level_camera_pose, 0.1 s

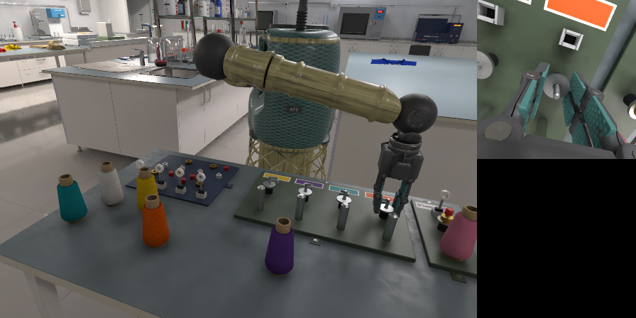R 380 404 612, 0 100 0, 94 0 -34, 32. Camera 455, 1 43 90, 100 -3 0
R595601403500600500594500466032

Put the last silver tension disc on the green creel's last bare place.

R595601403500600500594500466046
